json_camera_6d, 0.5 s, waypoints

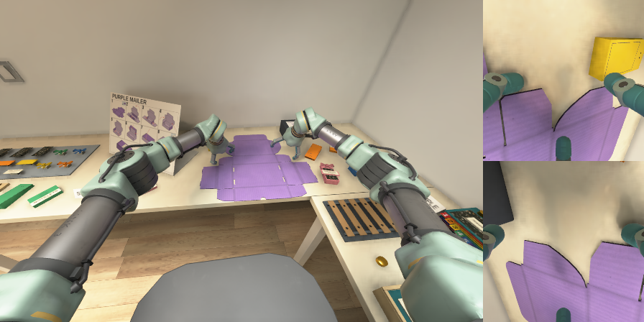R 226 -76 805, -4 30 95, -52 81 -27, 125, tips 0 -71 147, 61 34 147, -61 35 147. L -106 -42 780, -4 30 95, -62 -75 21, 89, tips 0 53 147, 45 -25 147, -45 -26 147. Base. Head -7 40. Camera 514, 0 -76 -65
{"right": {"position": [0.226, -0.076, 0.805], "rotation": [0.852, 0.509, -0.123, -0.522, 0.807, -0.275], "gripper": 0.125, "thumb": [0.000, -0.071, 0.147], "index": [0.061, 0.034, 0.147], "middle": [-0.061, 0.035, 0.147]}, "left": {"position": [-0.106, -0.042, 0.780], "rotation": [-0.781, 0.585, -0.220, -0.623, -0.752, 0.212], "gripper": 0.089, "thumb": [0.000, 0.053, 0.147], "index": [0.045, -0.025, 0.147], "middle": [-0.045, -0.026, 0.147]}, "base": [0.000, 0.000, 0.000], "head": [-0.122, 0.700]}

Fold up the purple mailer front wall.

{"right": {"position": [0.208, -0.037, 0.773], "rotation": [0.858, 0.495, -0.137, -0.512, 0.803, -0.306], "gripper": 0.127, "thumb": [0.000, -0.071, 0.147], "index": [0.063, 0.037, 0.146], "middle": [-0.061, 0.036, 0.147]}, "left": {"position": [-0.105, -0.004, 0.747], "rotation": [-0.776, 0.582, -0.242, -0.629, -0.741, 0.236], "gripper": 0.090, "thumb": [0.000, 0.053, 0.147], "index": [0.046, -0.028, 0.147], "middle": [-0.046, -0.026, 0.147]}, "base": [0.000, 0.000, 0.000], "head": [-0.122, 0.700]}
